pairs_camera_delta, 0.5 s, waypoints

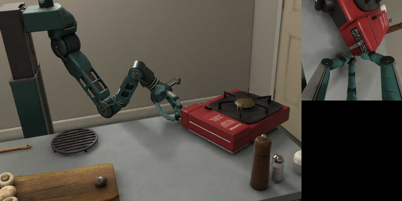R 103 61 1369, 53 80 -27, -49 3 -87, 27, tips 0 -15 153, 31 18 150, -13 7 153. Camera 1547, -7 -90 -43

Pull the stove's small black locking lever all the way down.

position x=-26 y=-62 z=-1 rotation rx=-10.4 ry=+4.2 rz=-7.6 grip=+20 thumb thumb_x=+0 thumb_y=-12 thumb_z=+0 index index_x=+6 index_y=+3 index_z=+1 middle middle_x=-11 middle_y=+6 middle_z=-1
